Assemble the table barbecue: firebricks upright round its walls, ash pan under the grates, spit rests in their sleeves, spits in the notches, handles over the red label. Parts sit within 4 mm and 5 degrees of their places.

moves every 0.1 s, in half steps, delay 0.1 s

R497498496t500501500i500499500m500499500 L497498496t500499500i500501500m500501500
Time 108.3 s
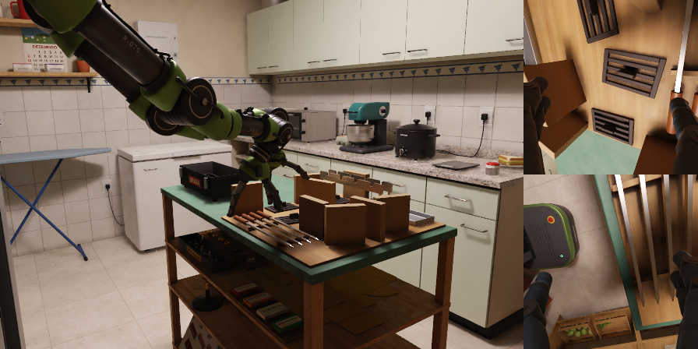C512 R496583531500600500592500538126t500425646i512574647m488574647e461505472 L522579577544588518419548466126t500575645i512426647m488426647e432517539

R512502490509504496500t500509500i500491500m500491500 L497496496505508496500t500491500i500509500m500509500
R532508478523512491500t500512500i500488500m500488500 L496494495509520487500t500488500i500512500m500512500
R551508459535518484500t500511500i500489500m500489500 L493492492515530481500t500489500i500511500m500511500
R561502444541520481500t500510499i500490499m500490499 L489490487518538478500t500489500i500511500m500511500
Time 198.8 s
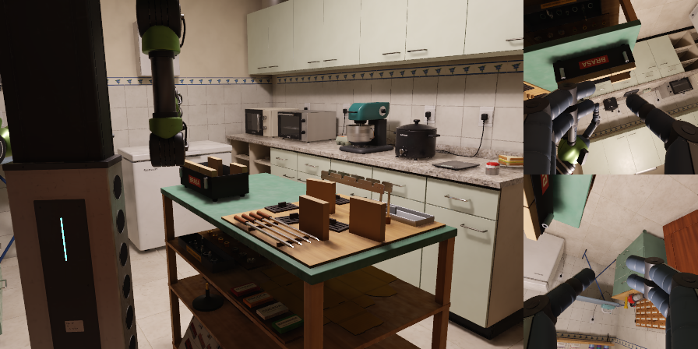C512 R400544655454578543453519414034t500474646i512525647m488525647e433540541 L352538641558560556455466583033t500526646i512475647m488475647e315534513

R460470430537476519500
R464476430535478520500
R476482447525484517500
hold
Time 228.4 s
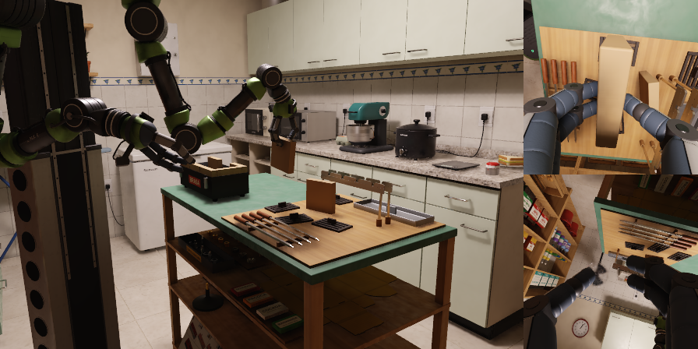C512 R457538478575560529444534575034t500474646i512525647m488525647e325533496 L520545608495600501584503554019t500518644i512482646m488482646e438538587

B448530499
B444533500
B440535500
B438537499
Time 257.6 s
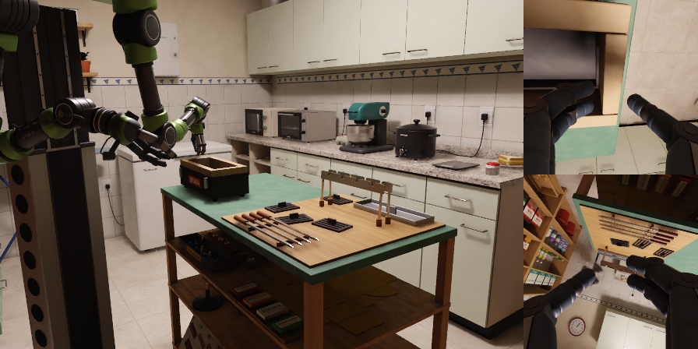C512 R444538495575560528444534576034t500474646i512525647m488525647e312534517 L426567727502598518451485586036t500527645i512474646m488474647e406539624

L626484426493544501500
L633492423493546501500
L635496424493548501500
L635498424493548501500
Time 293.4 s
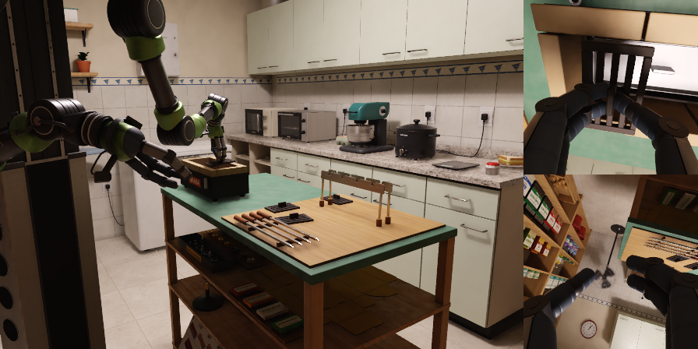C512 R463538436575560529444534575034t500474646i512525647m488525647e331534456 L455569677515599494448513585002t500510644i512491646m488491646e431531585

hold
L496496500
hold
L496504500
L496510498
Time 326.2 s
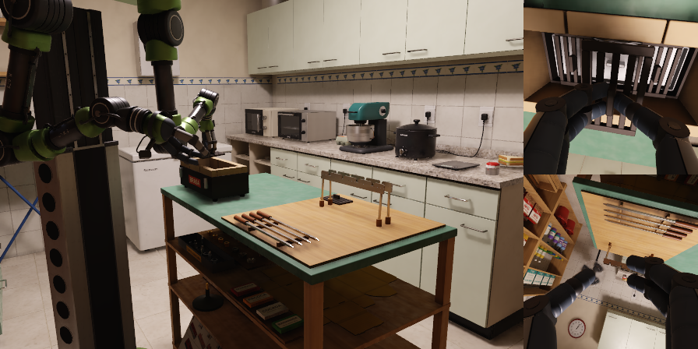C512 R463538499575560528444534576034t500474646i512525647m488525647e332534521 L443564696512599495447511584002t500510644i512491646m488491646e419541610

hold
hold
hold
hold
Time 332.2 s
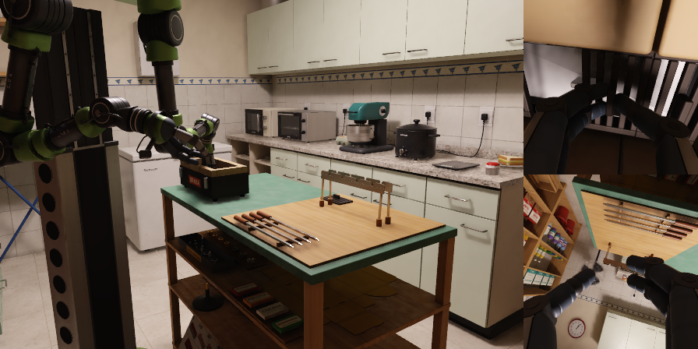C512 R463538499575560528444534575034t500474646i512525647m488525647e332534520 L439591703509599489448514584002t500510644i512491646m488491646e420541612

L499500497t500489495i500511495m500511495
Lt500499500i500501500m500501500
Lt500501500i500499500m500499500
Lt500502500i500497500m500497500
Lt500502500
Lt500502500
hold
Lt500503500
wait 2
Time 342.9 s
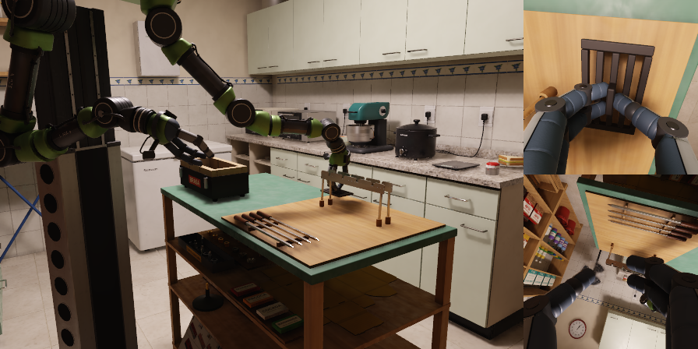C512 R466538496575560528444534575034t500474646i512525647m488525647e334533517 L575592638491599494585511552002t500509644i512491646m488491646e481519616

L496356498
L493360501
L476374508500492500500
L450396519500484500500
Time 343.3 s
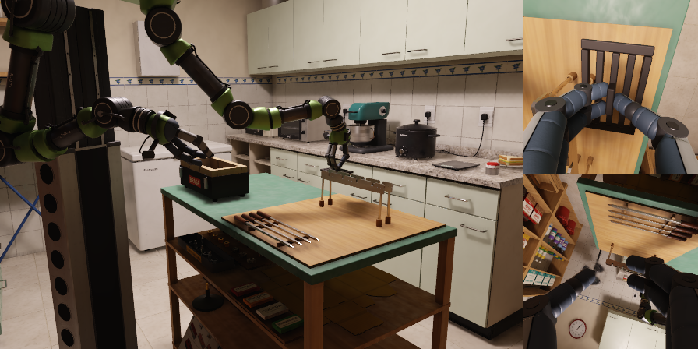C512 R466538496575560528444534575034t500474646i512525647m488525647e334533517 L574571638491599494585511552002t500509644i512491646m488491646e479520616

L414430532500470500500
L385462544498460499500
L366486550498452499500
L358496552498450499500
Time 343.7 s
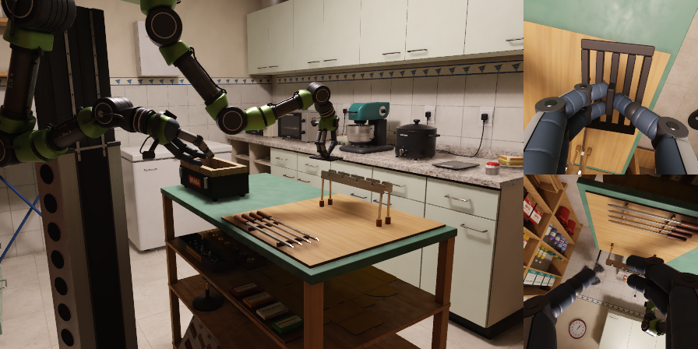C512 R466538496575560528444534575034t500474646i512525647m488525647e334533517 L562560643493599493576510565002t500509644i512491646m488491646e473525616

L357500554497448501500t500475486
L357502554497448501500
L357502554498448499500
L355504553500448500500
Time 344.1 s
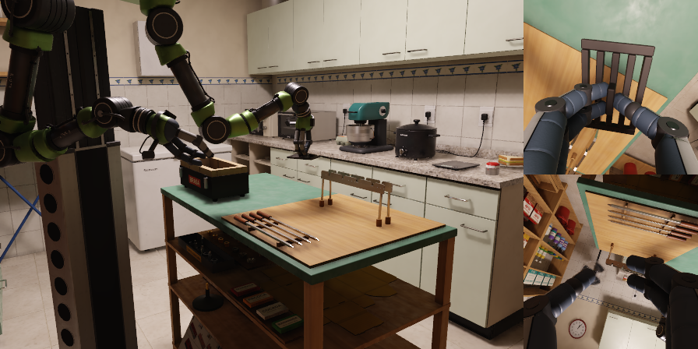C512 R466538496575560528444534575034t500474646i512525647m488525647e334534517 L540561651496599490555511582002t500509644i512491646m488491646e458533616

L355502553500448500500
L355502553500448500500
L357502554498448499500
L355502553498450499500
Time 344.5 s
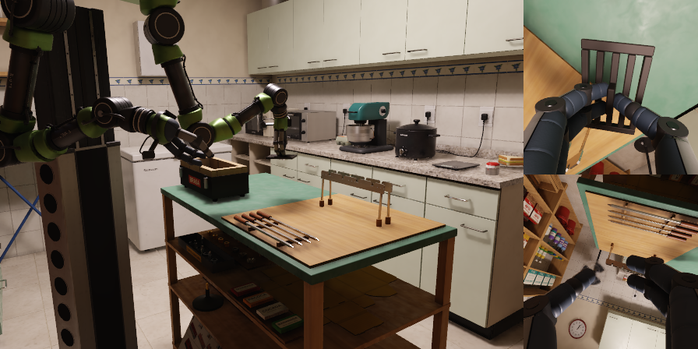C512 R466538496575560528444534575034t500474646i512525647m488525647e334534517 L518561660500599489531511594002t500509644i512491646m488491646e443538615

L357502554500450500500
L355504553500450500500
L358504552501448498500
L356504551501448498500
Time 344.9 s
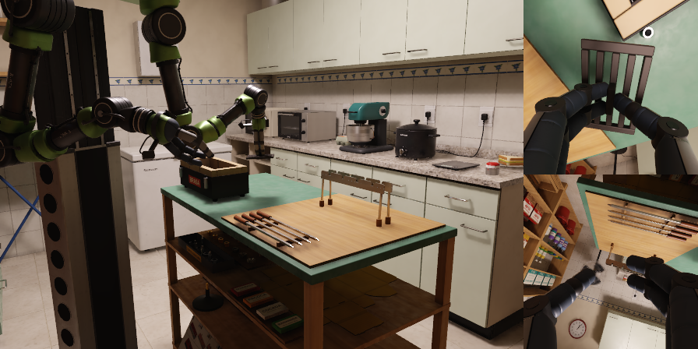C512 R466538496575560528444534575034t500474646i512525647m488525647e334534517 L497562668504599488505511599002t500509644i512491646m488491646e431541612

L356502551501448498500
L355502553502448501500
L357502554502448501500
L358502552502448501500
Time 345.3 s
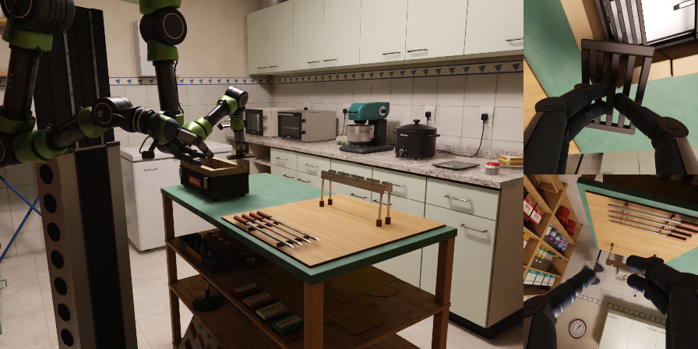C512 R466538496575560528444534575034t500474646i512525647m488525647e334534517 L475563677509599490477511597002t500509644i512491646m488491646e423541607

L358504552501450498500
L364504549503452499500
L398502535503464499500t500476486i500521489
L440500520
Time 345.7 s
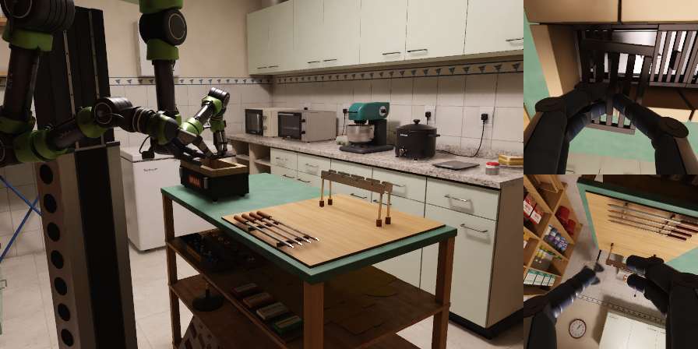C512 R466538496575560528444534575034t500474646i512525647m488525647e334534517 L454564685512599493453512587002t500509644i512491646m488491646e420541603

hold
hold
hold
hold
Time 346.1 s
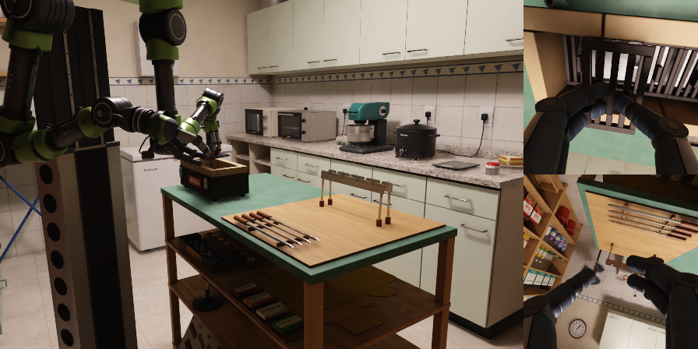C512 R466538496575560528444534575034t500474646i512525647m488525647e334534517 L449564687512599495447511584002t500509644i512491646m488491646e420541602

L499518502498500499500
L498536504497502496500
L498538504
hold
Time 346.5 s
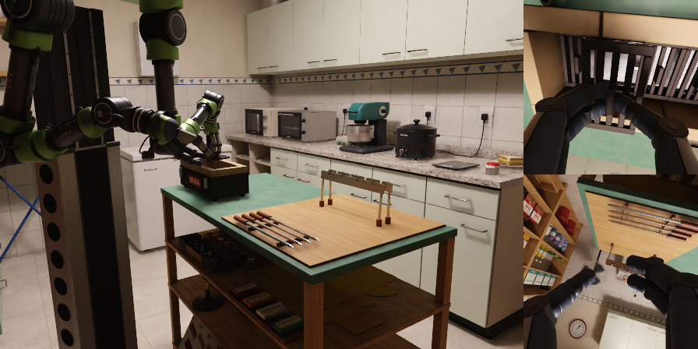C512 R466538496575560528444534575034t500474646i512525647m488525647e334534517 L449567687513599494448512584002t500509644i512491646m488491646e420541602

hold
L498500499501500498500
hold
hold
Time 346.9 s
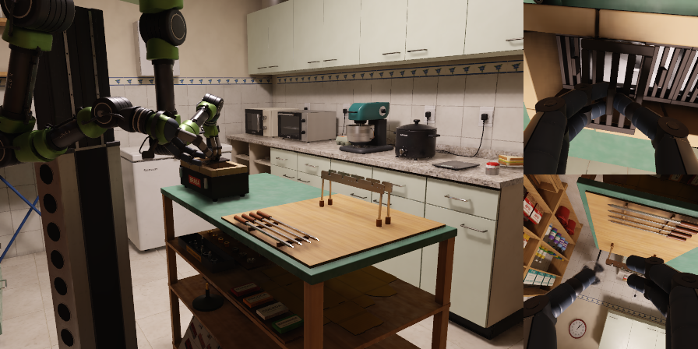C512 R466538496575560528444534575034t500474646i512525647m488525647e334534517 L449570687514599493448513585002t500509644i512491646m488491646e420541601

L498504499499498497500
L498510499500498496500
L498514499
L498514499
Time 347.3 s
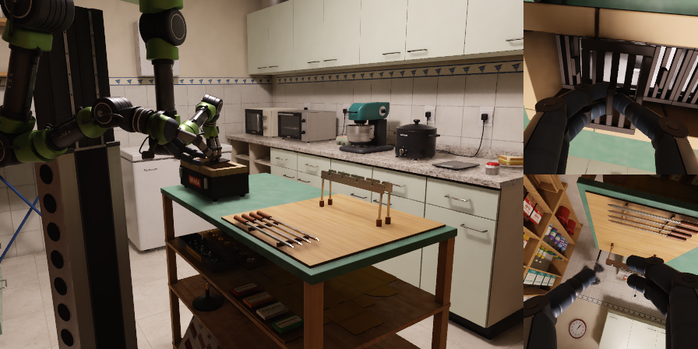C512 R466538496575560528444534575034t500474646i512525647m488525647e334534517 L449571687515599494448514584002t500509644i512491646m488491646e419541601

L499514497496500503500
L501520498494500508500
L502538501493500510500
L502558501495500509500
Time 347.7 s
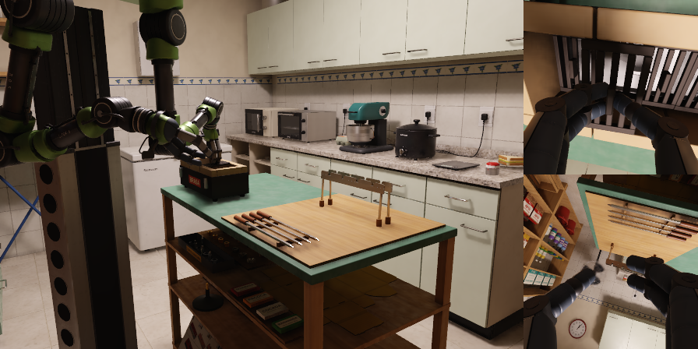C512 R466538496575560528444534575034t500474646i512525647m488525647e334534517 L449574687514599492447514584002t500509644i512491646m488491646e419541600

L502572501497500505500
L500576500
L498568499
L498556499
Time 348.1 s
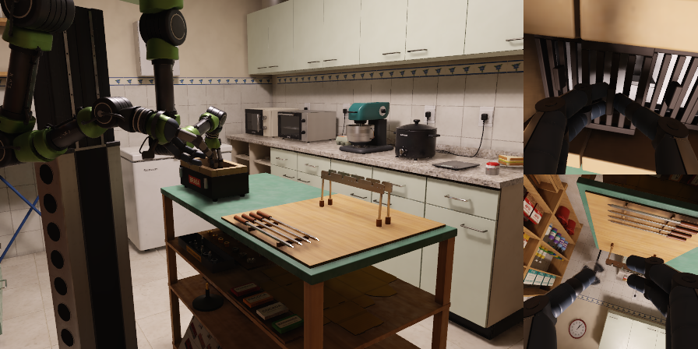C512 R466538496575560528444534575034t500474646i512525647m488525647e334534517 L449585688510599490447514584002t500509644i512491646m488491646e419541601

L498534499
hold
L498504499
hold
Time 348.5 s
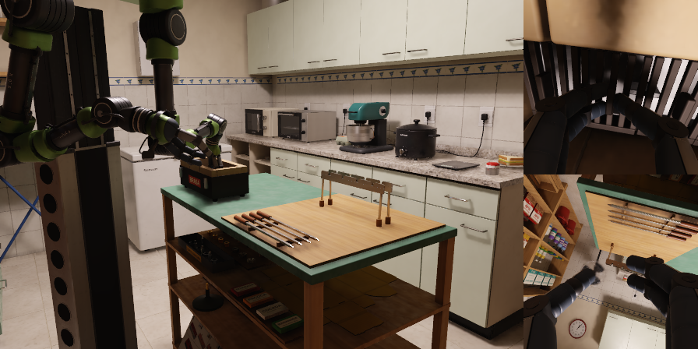C512 R466538496575560528444534575034t500474646i512525647m488525647e334534517 L449591688511599490447514584002t500509644i512491646m488491646e419541600

hold
Lt500476487i500521488
L499500497t500482491i500517492m500517492
Lt500494498i500506498m500506498
Lt500501500i500499500m500499500
Lt500502500i500498500m500498500
Lt500503500i500497500m500497500
hold
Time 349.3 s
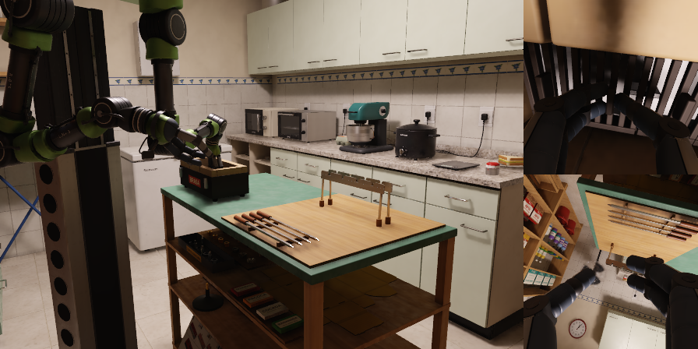C512 R466538496575560528444534575034t500474646i512525647m488525647e334534517 L449591688511599490447514584005t500511645i512489646m488489647e419541600

Lt500502500i500498500
Lt500503500
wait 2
L497496501
L497484501t500503501
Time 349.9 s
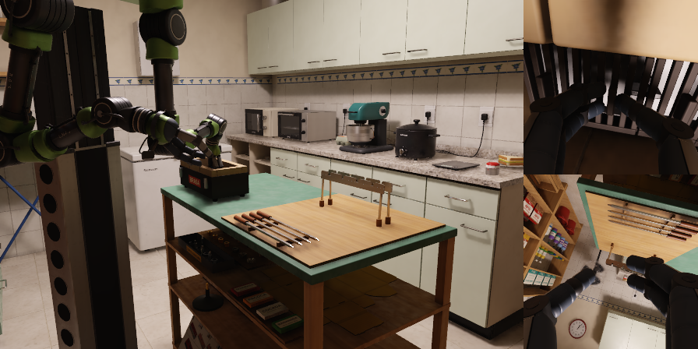C512 R466538496575560528444534575034t500474646i512525647m488525647e334534517 L449591687511599490447514584009t500513644i512487646m488487647e419541599

L497464501
L500430500t500501501m500498500
L500398500i500499500
L505376496500502500500t500500501
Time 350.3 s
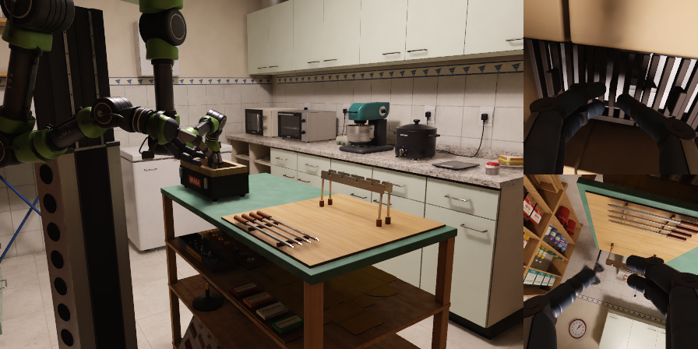C512 R466538496575560528444534575034t500474646i512525647m488525647e334534517 L449585688511599490447514584012t500515645i512487646m488486647e419541600

L514374491499504502500
L543398470497514501500t500501500i500499500
L574432448497526501500t500501500
L601466431497534501500
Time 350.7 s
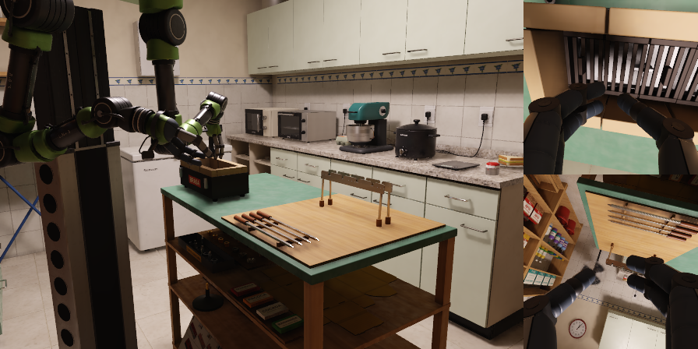C512 R466538496575560528444534575034t500474646i512525647m488525647e334534517 L453567685510599490450514585013t500516645i512486646m488485647e421541604

L616484421498540499500
L622494417498540499500
L623498415498542499500
L623500415498542499500
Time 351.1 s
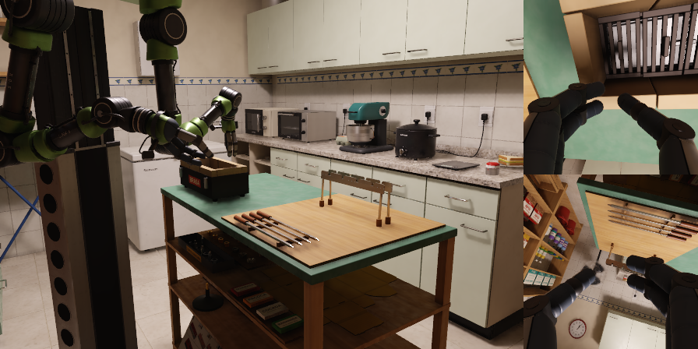C512 R466538496575560528444534575034t500474646i512525647m488525647e334534517 L470564673507599487469514594014t500516645i512485646m488485647e421541604

L623500415496542498500
L623500415496542498500
L625500416496540500500
L625500416498540499500
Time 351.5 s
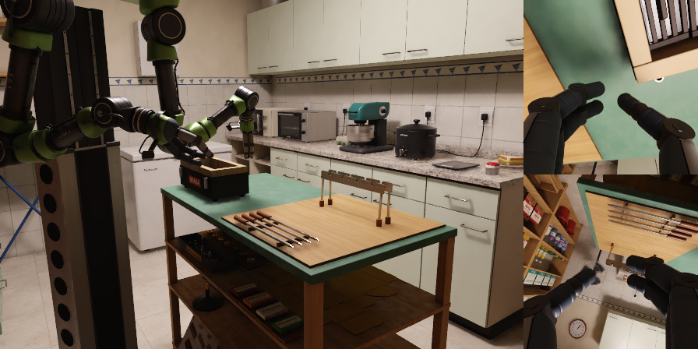C512 R466538496575560528444534575034t500474646i512525647m488525647e334534517 L489564660503599485490515598014t500516645i512485646m488485647e423541606

L625502416498540499500
L623500415498542499500
L625500416498542499500
L623498415498542499500
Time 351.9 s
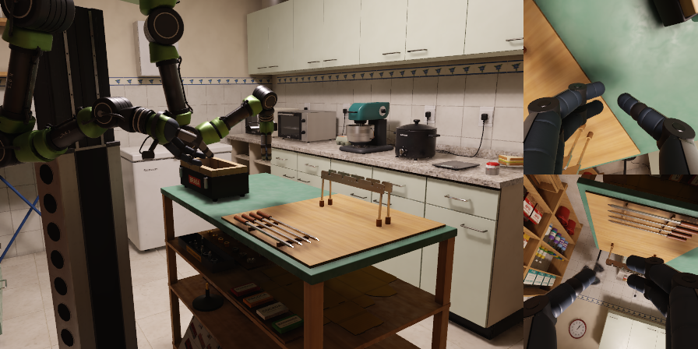C512 R466538496575560528444534575034t500474646i512525647m488525647e334534517 L509564647499599485512515598014t500516645i512485646m488485647e432541609

L623500415498542499500
L623498415497542501500
L623498415497540501500
L623498415498540499500
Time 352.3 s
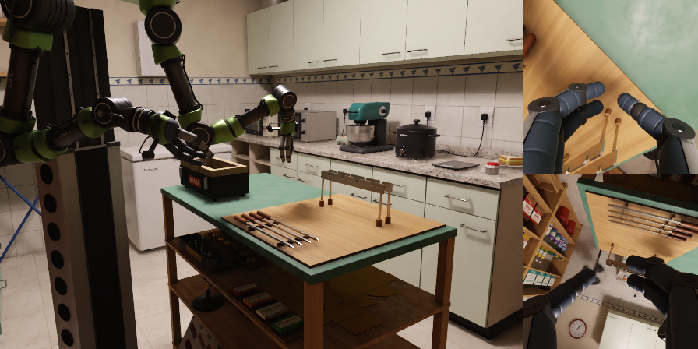C512 R466538496575560528444534575034t500474646i512525647m488525647e334534517 L528564634495599484534516593014t500516645i512485646m488485647e445538610

L623498415498540499500
L623498415498542499500
L623496415498542499500
L621498414498542499500
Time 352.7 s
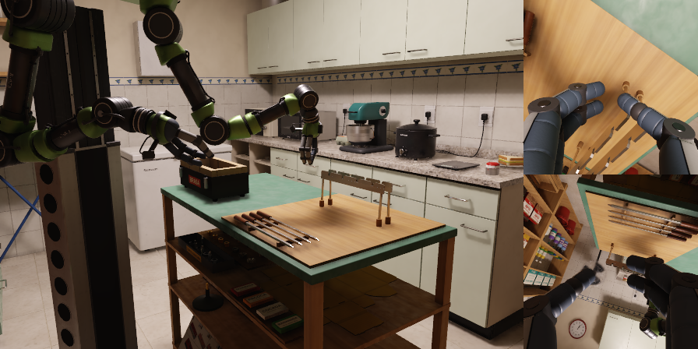C512 R466538496575560528444534575034t500474646i512525647m488525647e334534517 L548564620490598485553518583014t500516645i512485646m488485647e460533608

L621498414498540499500
L620498416498540499500
L622496417498540499500
L622496417499542497500
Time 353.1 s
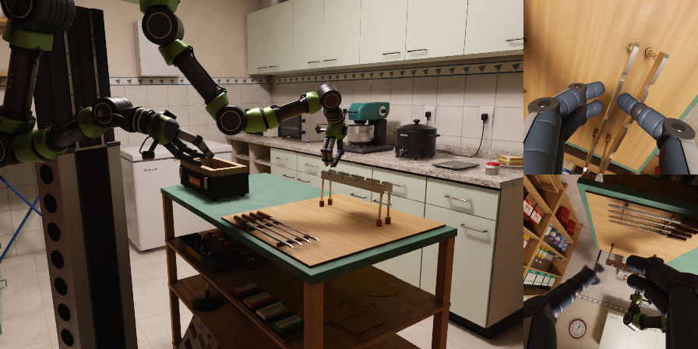C512 R466538496575560528444534575034t500474646i512525647m488525647e334534517 L567564607486598487570519569014t500516645i512485646m488485647e475524604

L616496421501540498500
L585496441501528498500
hold
L515498488499506497500
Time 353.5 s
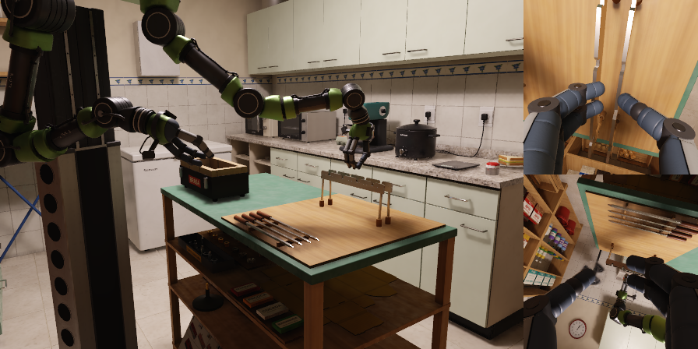C512 R466539496575560528444534576034t500474646i512525647m488525647e334533517 L584564595483598490582519554014t500516645i512485646m488485647e491510599

L501498498
hold
hold
L496524503i500499500
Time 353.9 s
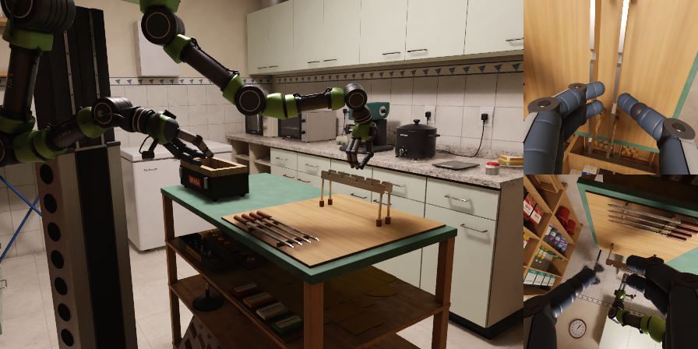C512 R466538496575560528444534575034t500474646i512525647m488525647e334533517 L585564595484598490583518552014t500516645i512485646m488485647e493508598

L495546504
L495556504
L495548502
L495538502
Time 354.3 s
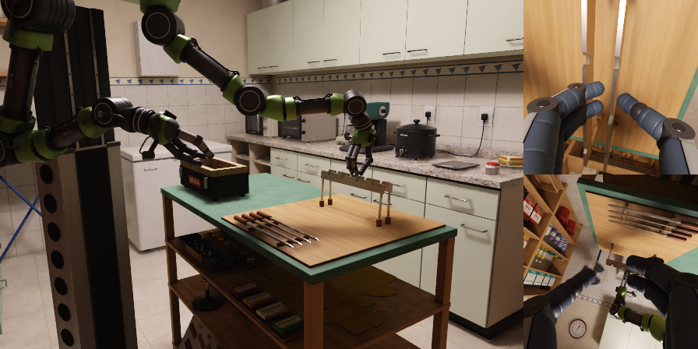C512 R466539496575560528444534575034t500474646i512525647m488525647e334533517 L585571595484598490583519552014t500516645i512484646m488485647e493508599

L496530500
L496522500
hold
hold
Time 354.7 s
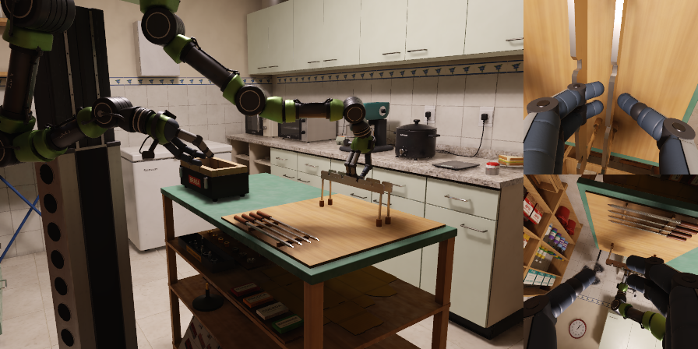C512 R466538496575560528444534575034t500474646i512525647m488525647e334533517 L585576595484598490583519552014t500516645i512484646m488485647e493508599

hold
hold
hold
hold
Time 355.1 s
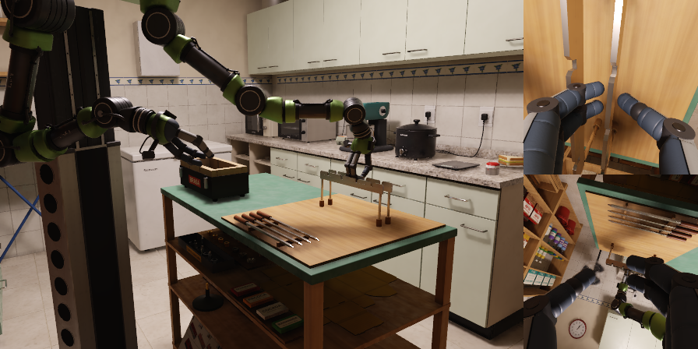C512 R466538496575560528444534575034t500474646i512525647m488525647e334533517 L585576595484598490583518552014t500516645i512484646m488485647e493508599

hold
L498496499
hold
hold
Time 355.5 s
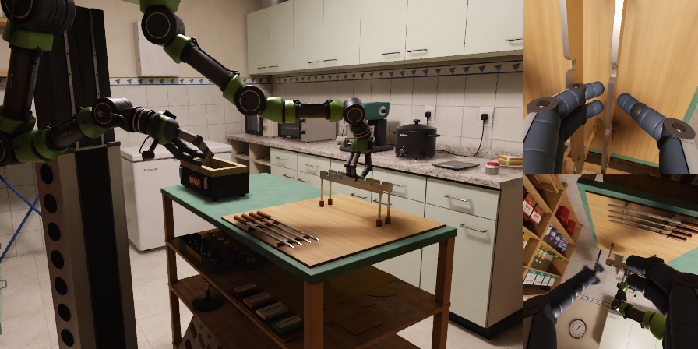C512 R466538496575560528444534575034t500474646i512525647m488525647e334533517 L585576595484598490583518552014t500516645i512484646m488485647e493508599

hold
Lt500497500i500503500m500504499
L497496501t500496500i500504500m500506499
Lt500496500i500504500m500506500
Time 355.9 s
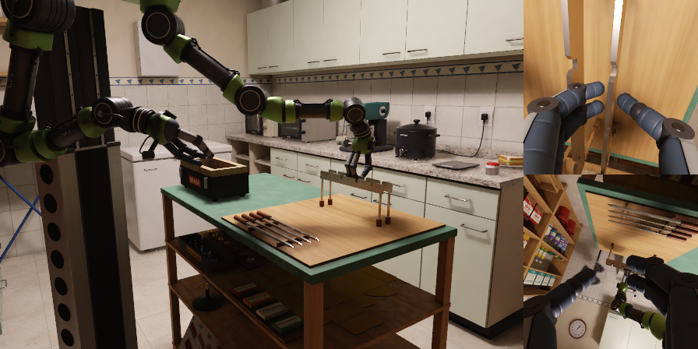C512 R466538496575560528444534575034t500474646i512525647m488525647e334533517 L585576595484598490583518552012t500515645i512485646m488487647e493508598

Lt500496500i500504500m500504500
Lt500496500i500504500m500504500
Lt500496500i500504500m500505500
Lt500501500i500505500m500501500
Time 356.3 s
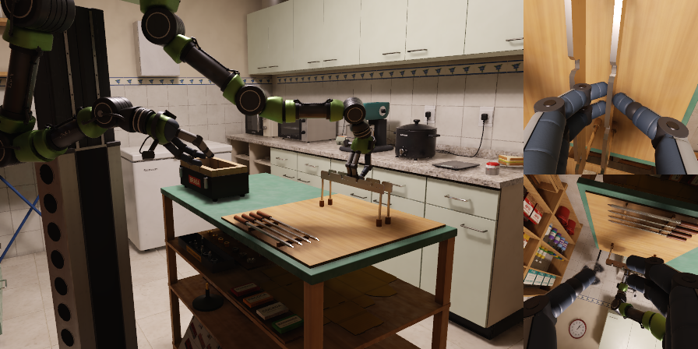C512 R466538496575560528444534575034t500474646i512525647m488525647e334533517 L585576595484598490583518552003t500511646i512490646m488491647e493508599

Lt500501500i500502500
Lt500490495i500506497m500508496
Lt500478489i500513493m500516492
Lt500471483i500519489m500522488
Lt500474485
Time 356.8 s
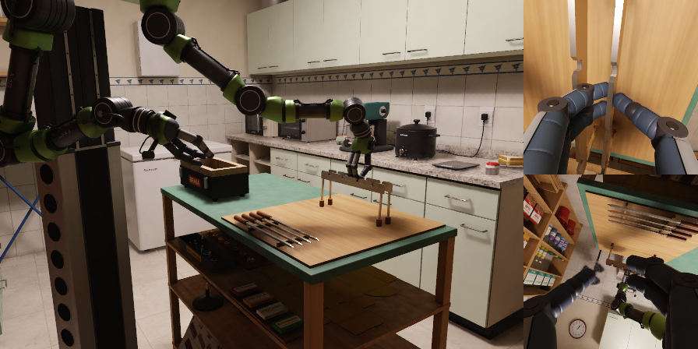C512 R466538496575560528444534575034t500474646i512525647m488525647e334533517 L585576595484598490583518552000t500509645i512492646m488492646e493508599

hold
Li500520490
L496494498
L496480498
L496462498
L498426499
L496394500
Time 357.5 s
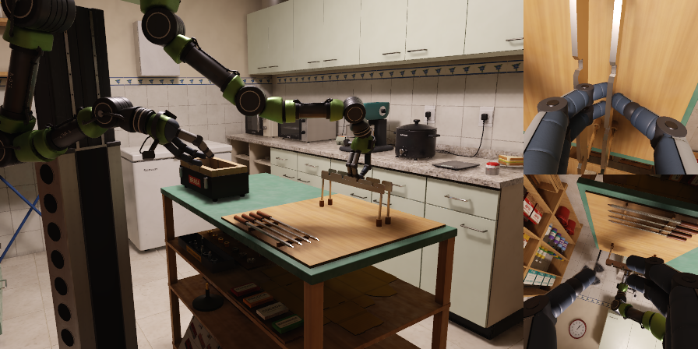C512 R466538496575560528444534575034t500474646i512525647m488525647e334533517 L585574595485598490583518552000t500508644i512492646m488492646e493508599

L496366500
L496356500
L494354503
L488358510
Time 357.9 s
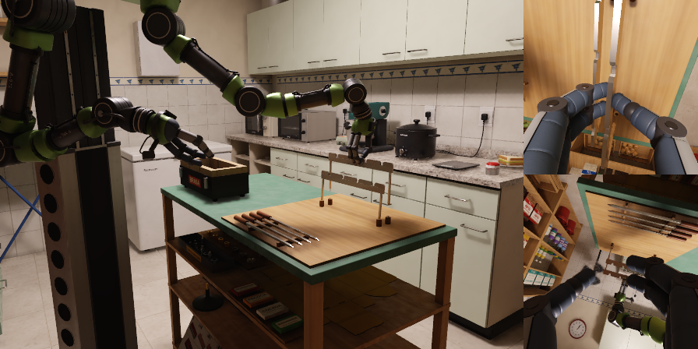C512 R466538496575560528444534575034t500474646i512525647m488525647e334533517 L585557595485598490583518553000t500508644i512492646m488492646e493508599

L467390537
L439428570
L417464599500500500500
L405482613
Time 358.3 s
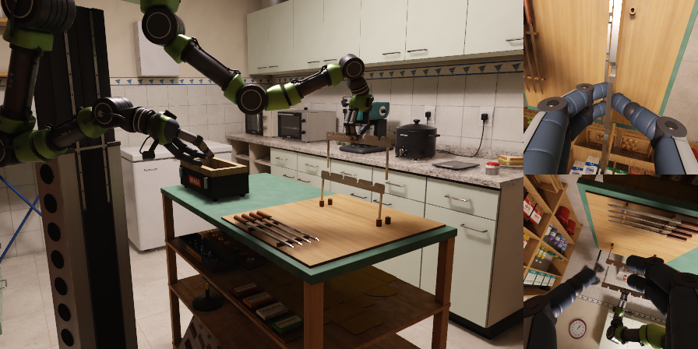C512 R466539496575560528444534575034t500474646i512525647m488525647e334533517 L582539600485598490583518553000t500508644i512492646m488493646e493508601

L402492618501500498500
L400496619
L401496617503500499500
L405496613
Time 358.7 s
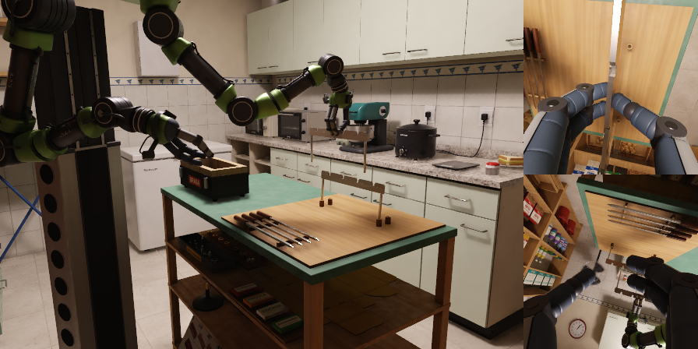C512 R466538496575560528444534575034t500474646i512525647m488525647e334533517 L567538618486599490583517553000t500508644i512492646m488493646e483518609

L427496584
L454496548
L478496520
hold
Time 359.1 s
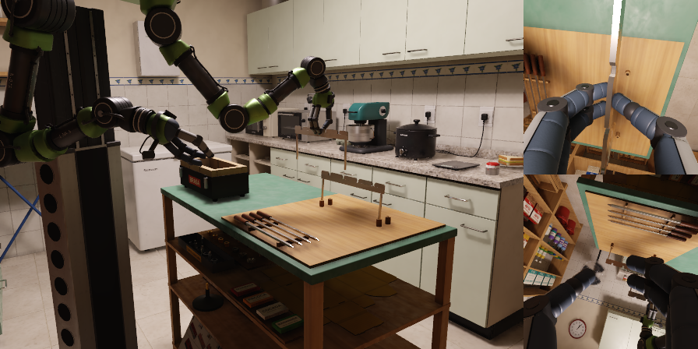C512 R466538496575560528444534575034t500474646i512525647m488525647e334533517 L555538633487599491583516553000t500508644i512492646m488493646e475524615

hold
hold
hold
B496501500
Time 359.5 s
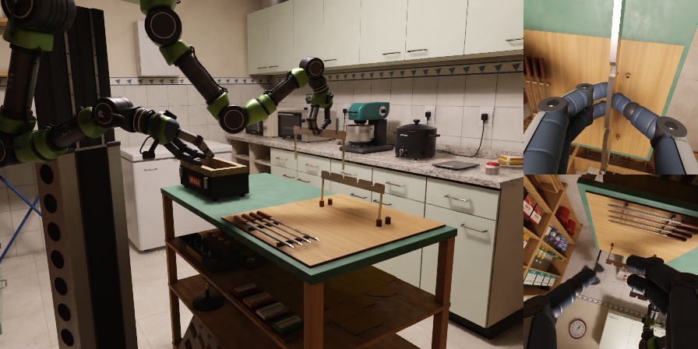C512 R466539496575560528444534575034t500474646i512525647m488525647e334534517 L555538633486599491583516553000t500508644i512492646m488493646e475524615

B489502500
L496494500 B479504500
B470507500
Lt500476486i500520489m500522488 B462509500
